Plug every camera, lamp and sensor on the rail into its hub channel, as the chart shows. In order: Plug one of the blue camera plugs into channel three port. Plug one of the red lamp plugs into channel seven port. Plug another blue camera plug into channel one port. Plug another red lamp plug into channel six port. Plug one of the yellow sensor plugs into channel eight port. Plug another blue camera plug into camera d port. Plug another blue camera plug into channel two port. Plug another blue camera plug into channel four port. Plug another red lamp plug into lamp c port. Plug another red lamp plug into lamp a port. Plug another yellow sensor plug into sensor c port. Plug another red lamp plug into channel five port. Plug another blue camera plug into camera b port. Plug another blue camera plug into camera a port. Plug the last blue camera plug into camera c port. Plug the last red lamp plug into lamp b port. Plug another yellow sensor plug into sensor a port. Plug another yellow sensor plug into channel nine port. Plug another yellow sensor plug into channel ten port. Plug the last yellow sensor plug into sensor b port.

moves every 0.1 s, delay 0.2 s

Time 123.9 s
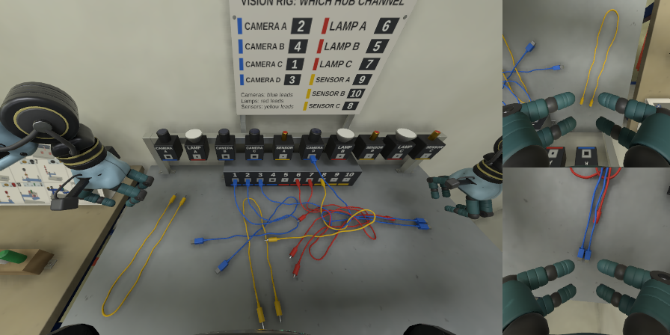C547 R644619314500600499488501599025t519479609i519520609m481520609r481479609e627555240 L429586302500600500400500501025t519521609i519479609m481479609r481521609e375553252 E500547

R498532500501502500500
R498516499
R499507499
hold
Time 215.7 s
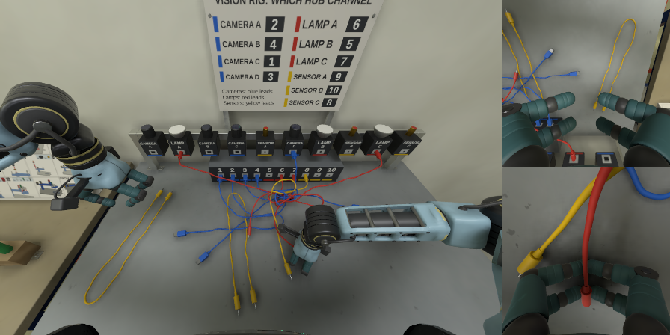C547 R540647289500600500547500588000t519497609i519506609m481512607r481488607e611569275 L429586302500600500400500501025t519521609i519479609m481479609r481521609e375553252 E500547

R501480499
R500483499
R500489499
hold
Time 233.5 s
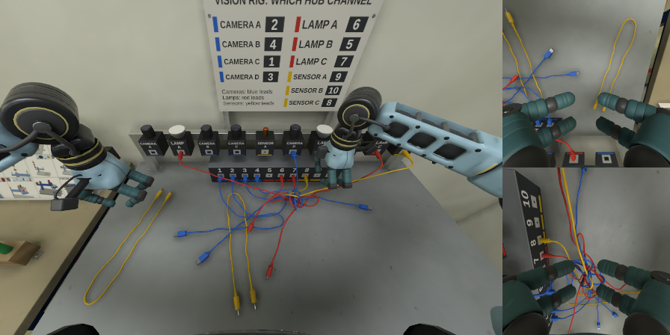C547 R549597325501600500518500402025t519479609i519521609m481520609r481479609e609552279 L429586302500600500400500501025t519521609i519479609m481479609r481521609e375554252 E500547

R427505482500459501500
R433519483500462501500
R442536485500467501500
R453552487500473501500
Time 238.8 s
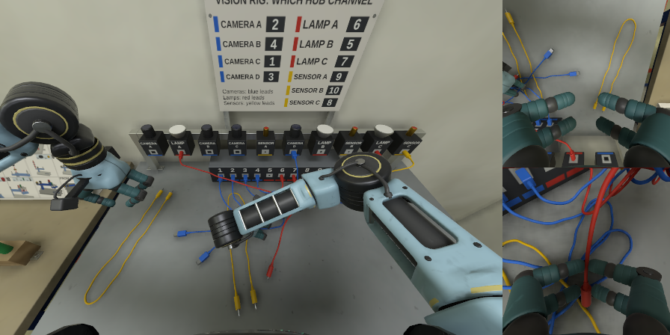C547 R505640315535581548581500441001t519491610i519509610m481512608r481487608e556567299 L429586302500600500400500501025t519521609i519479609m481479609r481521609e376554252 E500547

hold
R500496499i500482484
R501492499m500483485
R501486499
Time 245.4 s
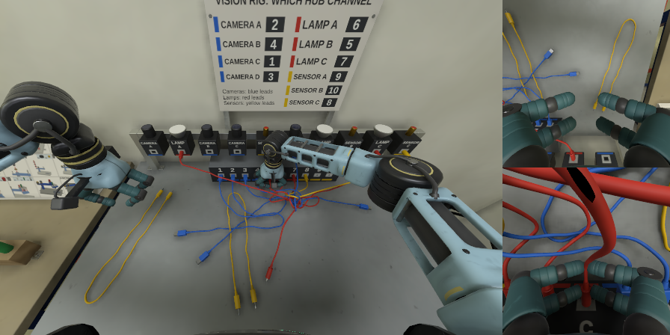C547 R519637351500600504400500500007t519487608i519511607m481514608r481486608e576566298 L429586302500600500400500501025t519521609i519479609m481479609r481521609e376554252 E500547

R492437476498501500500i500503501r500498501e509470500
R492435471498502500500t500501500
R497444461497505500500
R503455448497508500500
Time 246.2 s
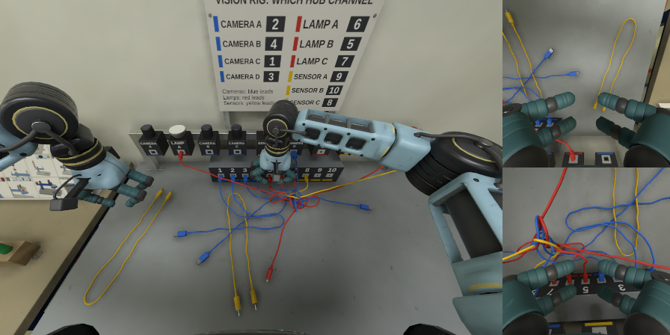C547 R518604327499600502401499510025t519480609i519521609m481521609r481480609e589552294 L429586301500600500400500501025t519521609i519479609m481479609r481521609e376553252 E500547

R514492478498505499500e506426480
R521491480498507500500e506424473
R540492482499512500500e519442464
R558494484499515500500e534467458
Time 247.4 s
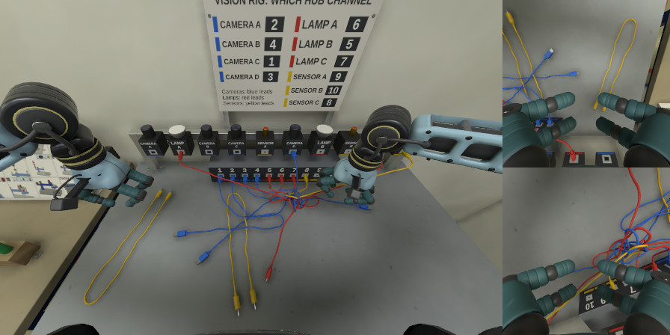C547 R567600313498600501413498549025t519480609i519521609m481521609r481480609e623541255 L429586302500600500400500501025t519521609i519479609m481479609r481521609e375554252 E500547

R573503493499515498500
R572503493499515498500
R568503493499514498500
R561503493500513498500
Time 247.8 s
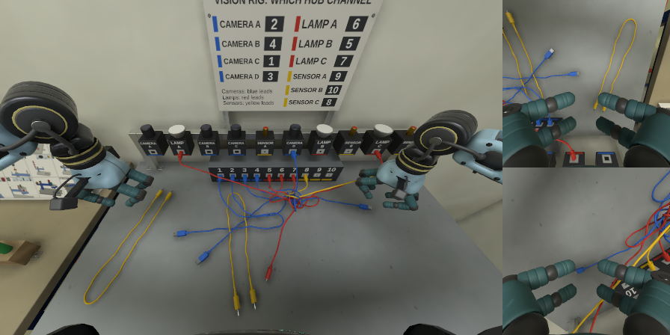C547 R593601311498600501424498565025t519480609i519521609m481521609r481480609e627553240 L429586302500600500400500501025t519521609i519479609m481479609r481521609e375554252 E500547

R547502494500510498500
R531501496500507499500
R516501497
hold
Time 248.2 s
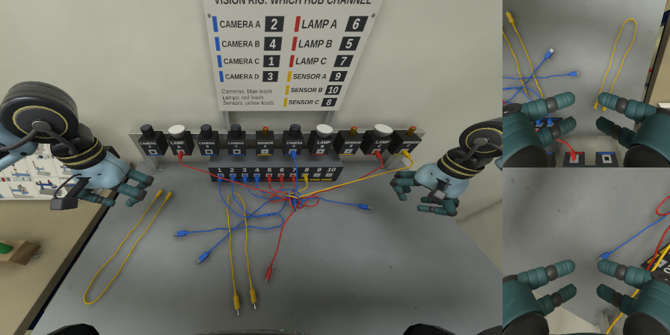C547 R613602309499600501434499575025t519480609i519521609m481521609r481480609e628558234 L429586302500600500400500501025t519521609i519479609m481479609r481521609e375554252 E500547

hold
R500499499
R500499499500500499500
B500501500
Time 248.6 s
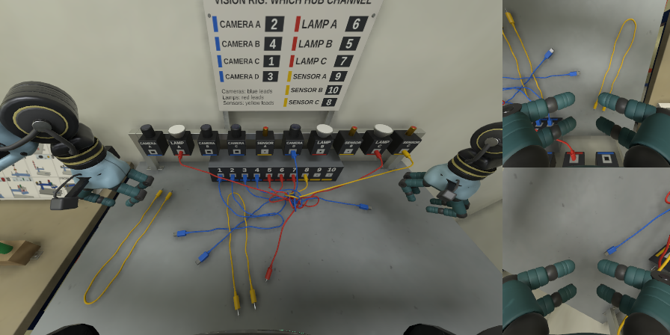C547 R616603309499600500435499576025t519480609i519521609m481521609r481480609e628558233 L429586302500600500400500501025t519521609i519479609m481479609r481521609e375554252 E500547

B501509500
B501523500
B502537501
B502547501
B503554501
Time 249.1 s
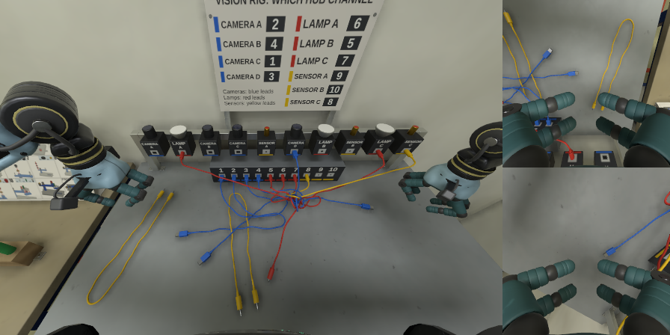C547 R615604309499600500435499576025t519480609i519521609m481521609r481480609e622558234 L428586302499600500400499501025t519521609i519479609m481479609r481521609e370554252 E500547

B503555501
B503551501
B502543500
B502532500
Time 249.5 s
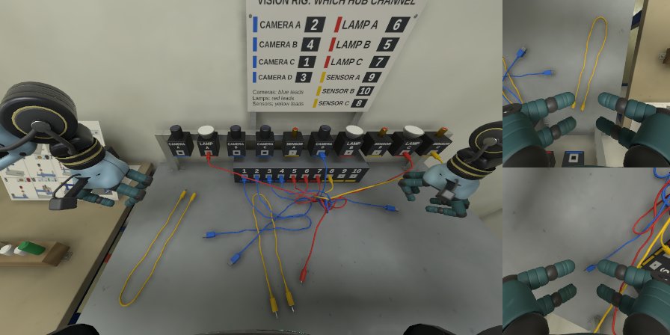C547 R616602309500600500435500576025t519480609i519521609m481521609r481480609e626558234 L429586302500600500400500501025t519521609i519479609m481479609r481521609e374554252 E500547

B501517500
hold
hold
hold
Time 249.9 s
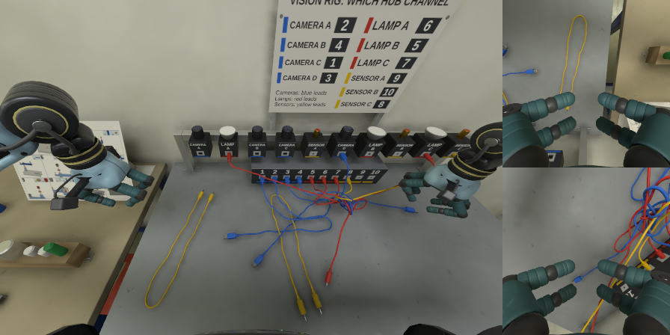C547 R617602309501600500435500576025t519480609i519521609m481521609r481480609e630558233 L430586302501600500400501501025t519521609i519479609m481479609r481521609e378554252 E500547

hold
hold
hold
hold
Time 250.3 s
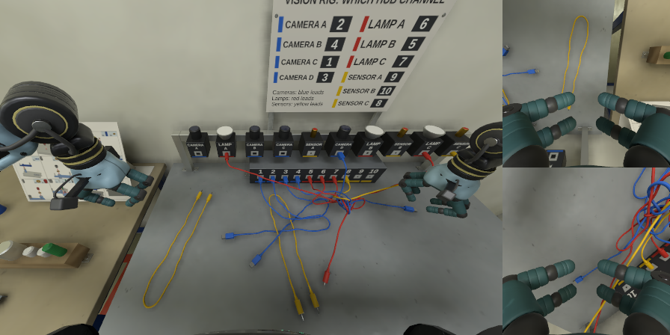C547 R616603309500600500435500576025t519480609i519521609m481521609r481480609e627558234 L429586302500600500400500501025t519521609i519479609m481479609r481521609e374554252 E500547

hold
hold
hold
hold
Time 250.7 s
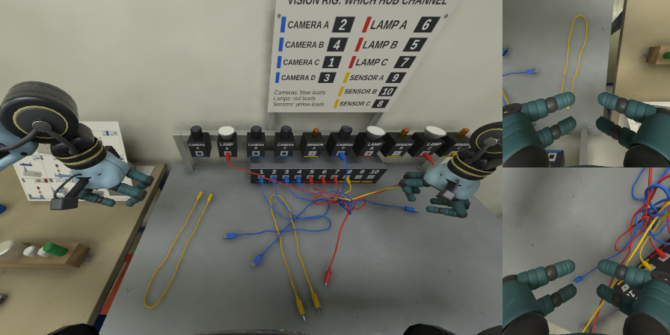C547 R616603309500600500435500576025t519480609i519521609m481521609r481480609e628558233 L429586302500600500400500501025t519521609i519479609m481479609r481521609e375554252 E500547

hold
hold
R501499499
R502498500500500499500
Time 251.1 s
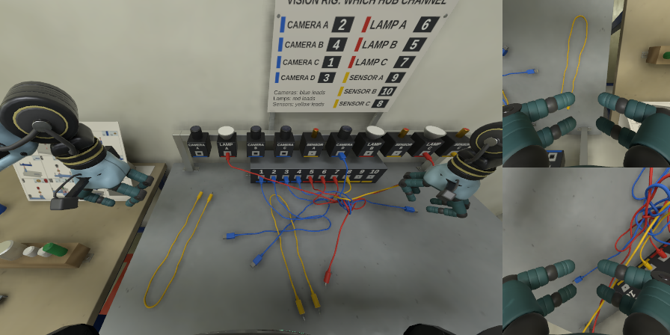C547 R616603309500600500435500576025t519480609i519521609m481521609r481480609e628558234 L429586302500600500400500501025t519521609i519479609m481479609r481521609e375554252 E500547

R503497501500500498500
R503496502500501497500
R503495502501501496500
R503494503501501496500
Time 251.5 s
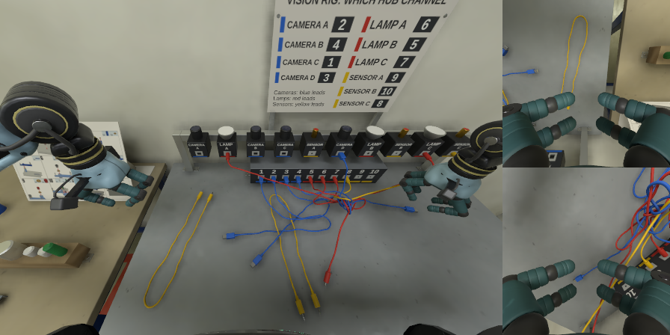C547 R617602309502600500436501577025t519480609i519521609m481521609r481480609e628557234 L429586302500600500400500501025t519521609i519479609m481479609r481521609e375554252 E500547

R503494505501500496500e500493507
R502494506500500495500e500492509
R500495508500499495500e499492510
R498496509501499496500
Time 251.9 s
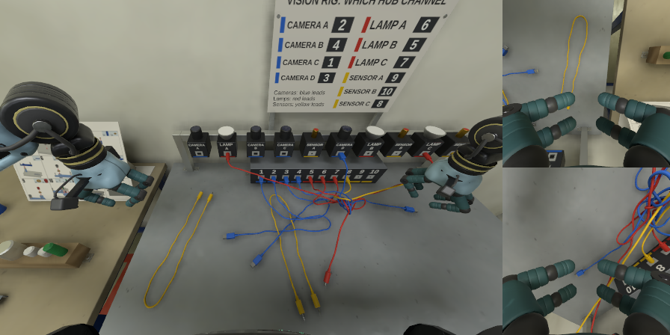C547 R618600311507600501436504577025t519480609i519521609m481521609r481480609e628556236 L429586302500600500400500501025t519521609i519479609m481479609r481521609e375554252 E500547

R496497510501499497500
R495499511501499498500e499495511
R493501511502499498500e499495511
R491504511
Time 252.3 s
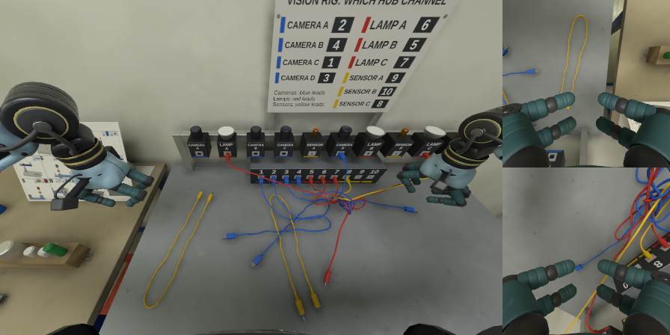C547 R617599315511599501436506576025t519480609i519521609m481521609r481480609e627553240 L429586302500600500400500501025t519521609i519479609m481479609r481521609e375554252 E500547

R490506511502500501500
R490509509
R491511507501501503500
R493513505501503504500
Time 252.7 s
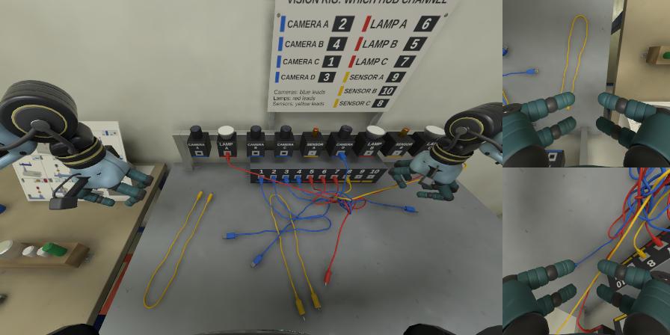C547 R614601319511599503435505576025t519480609i519521609m481521609r481480609e627551243 L429586302500600500400500501025t519521609i519479609m481479609r481521609e375553252 E500547

R496514502501504505500
R500516499501506506500
R503516496501507506500
R508517493501508505500
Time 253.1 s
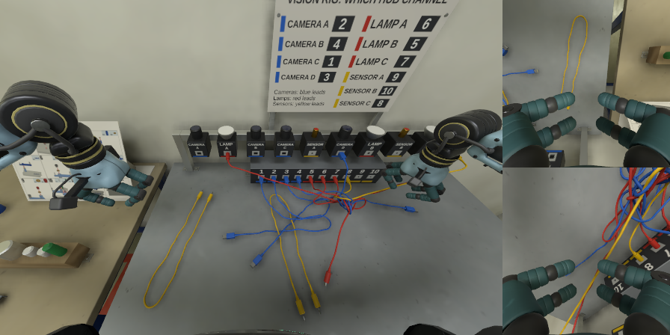C547 R613606321506600503439501579025t519480609i519521609m481521609r481480609e627551244 L429586302500600500400500501025t519521609i519479609m481479609r481521609e375553252 E500547

R512517489500509505500e496566491
R515516486500510504500e495570489 Le500499501
R521516481499513505500e494569483
R532519471499519506500
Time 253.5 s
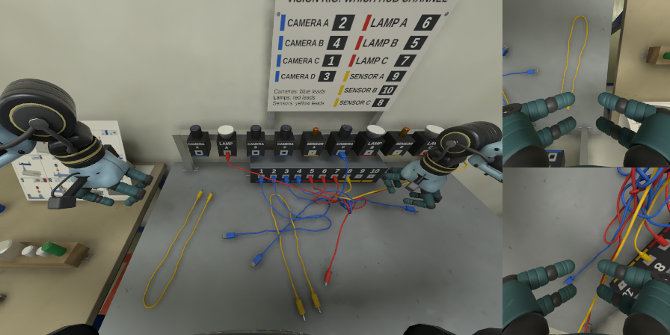C547 R613610321503600504443499582025t519480609i519521609m481521609r481480609e627554244 L429584302500600500400500501025t519521609i519479609m481479609r481521609e375553253 E500547

R547531457498526508500e495569458
R564534444498532507500e496564445
R577532436497535506500e498550437
R584527432496535502500e498537436
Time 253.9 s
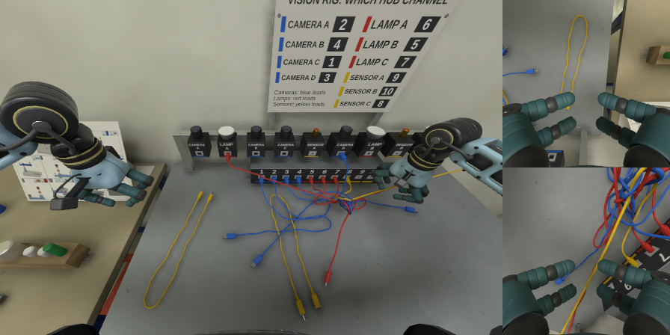C547 R609612323500600504442497581025t519480609i519521609m481521609r481480609e626565246 L429586302500600500400500501025t519521609i519479609m481479609r481521609e375553252 E500547

R580519434496532499500e498524442
R564510445496525497500e499509456
R537503466497514496500e501496475
R514500486497506497500
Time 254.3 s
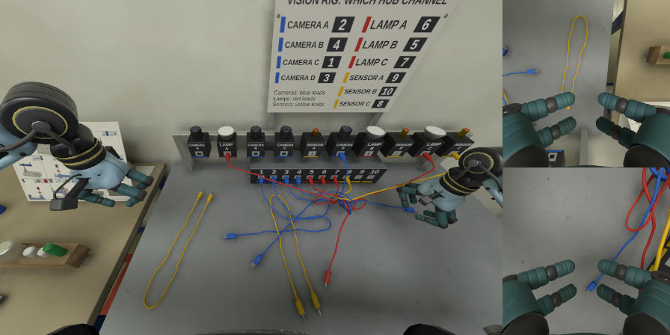C547 R631620306497600502471497596025t519480609i519521609m481521609r481480609e624576229 L429586302500600500400500501025t519521609i519479609m481479609r481521609e375553252 E500547

R506500494
hold
hold
hold
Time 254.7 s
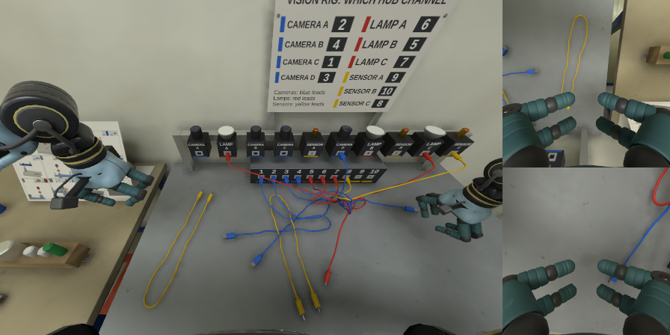C547 R635620302499600500476500597025t519480609i519521609m481521609r481480609e625574226 L429586302500600500400500501025t519521609i519479609m481479609r481521609e375553252 E500547

hold
hold
hold
hold
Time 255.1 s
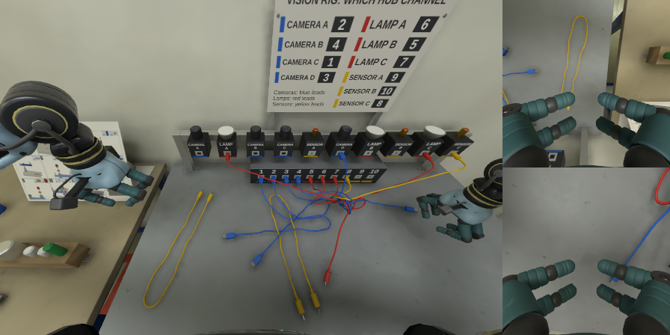C547 R635620302500600500476500597025t519480609i519521609m481521609r481480609e625574227 L429586302500600500400500501025t519521609i519479609m481479609r481521609e375553252 E500547

hold
R498499499
hold
hold
hold
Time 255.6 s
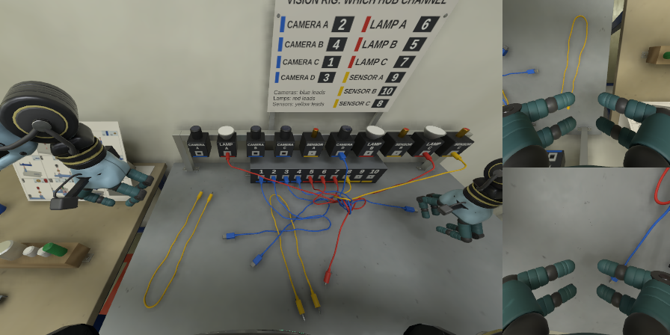C547 R635620302500600500476500597025t519480609i519521609m481521609r481480609e625574227 L429586302500600500400500501025t519521609i519479609m481479609r481521609e375553252 E500547

R504507506500505500500
R508515514500510499500
R511519518500512499500
R510518518501511499500
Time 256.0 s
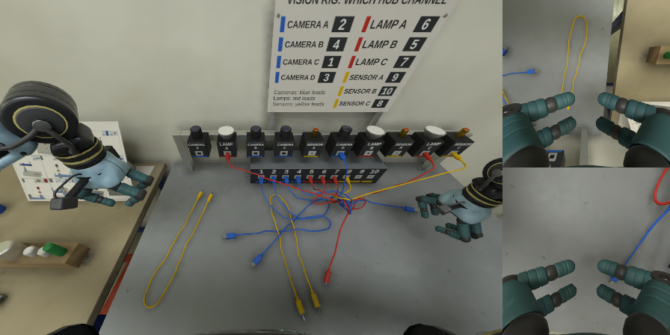C547 R635621304499600500479500598025t519480609i519521609m481521609r481480609e626572229 L429586302500600500400500501025t519521609i519479609m481479609r481521609e375553252 E500547

R512516514501510499500e503483516
R512515513502510499500e498507515
R511515515502510500500e492530517
R507517524501509500500e487539527
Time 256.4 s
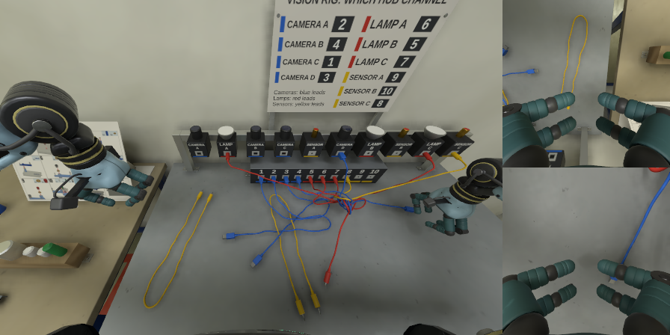C547 R639628309500600499492501600025t519480609i519521609m481521609r481480609e627567235 L429586302500600500400500501025t519521609i519479609m481479609r481521609e375553252 E500547

R505520536501508500500e481540542
R503517541501506499500e480529547
R500511535
R499504522
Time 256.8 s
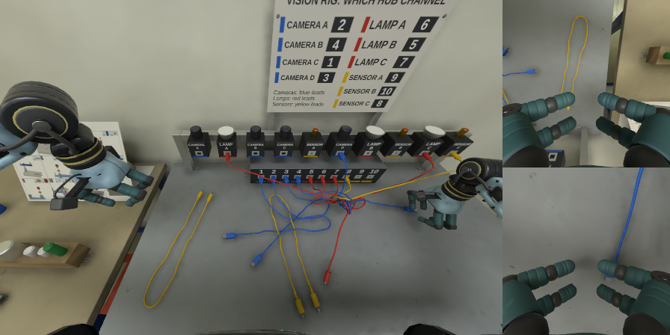C547 R643635319499600500504500600025t519480609i519521609m481521609r481480609e621580248 L429586302500600500400500501025t519521609i519479609m481479609r481521609e375553252 E500547

R499500510
R499499503
hold
hold
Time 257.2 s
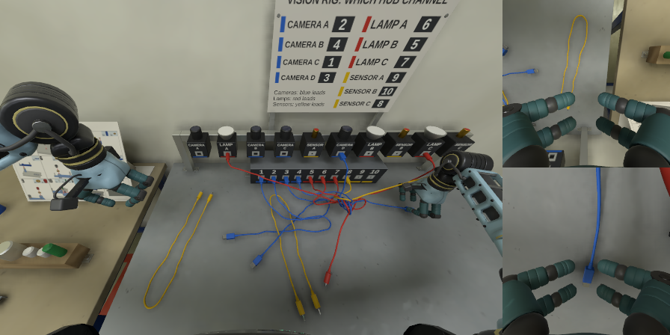C547 R643637326500600500506500600025t519480609i519521609m481521609r481480609e618582253 L429586301500600500400500501025t519521609i519479609m481479609r481521609e375553252 E500547

hold
R498503502499501500500
R497507503499502500500
R498512503
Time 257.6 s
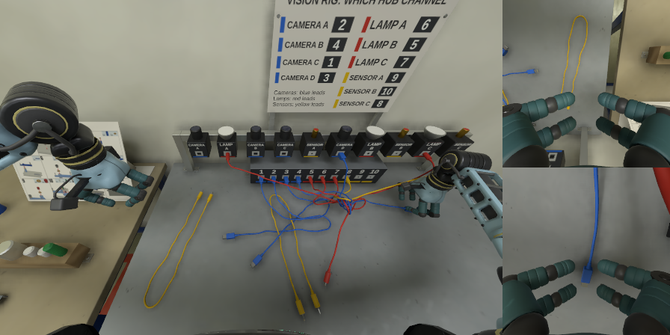C547 R643637327500600501506499600025t519480609i519521609m481521609r481480609e618582254 L429586302500600500400500501025t519521609i519479609m481479609r481521609e375553252 E500547

R499515501
R500518500
R500518499
R500516499
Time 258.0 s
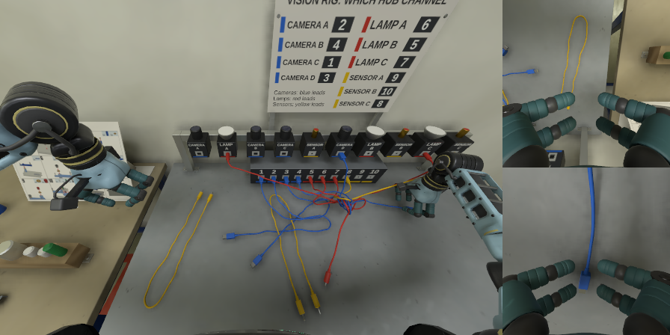C547 R643642328500600500507500600025t519480609i519521609m481521609r481480609e616584256 L429586302500600500400500501025t519521609i519479609m481479609r481521609e375553252 E500547

R499513499
R499508499
hold
hold
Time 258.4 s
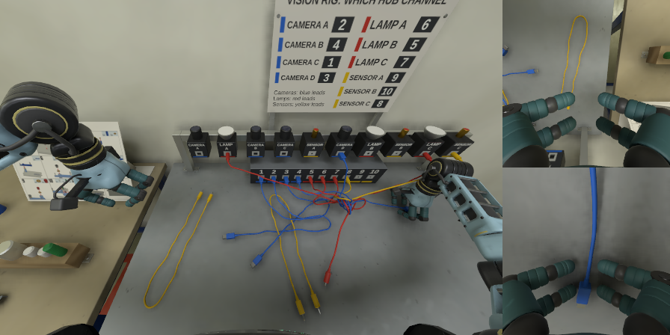C547 R643647328500600500507500600025t519480609i519521609m481521609r481480609e615586257 L429586302500600500400500501025t519521609i519479609m481479609r481521609e375553252 E500547

Rm500500501
hold
Rt500504501i500496501m500495501r500505501
Rr500505500
Rt500505500i500496500r500505500
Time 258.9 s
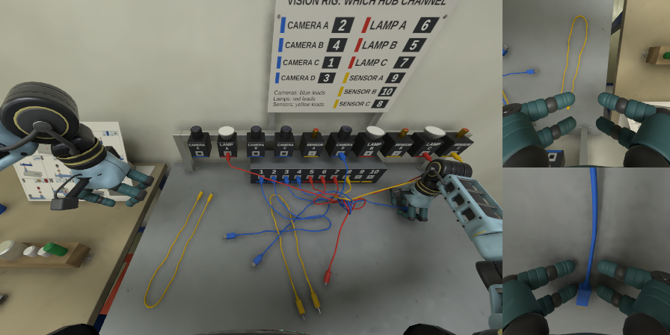C547 R643647328500600500507500600023t519481609i519520609m481520609r481481609e615586257 L429586302500600500400500501025t519521609i519479609m481479609r481521609e375553252 E500547

Rt500505500i500495500m500495500r500505500
Rt500505500m500495500r500505500
Rt500504501i500496501m500500501r500499501
Rt500504501i500496501
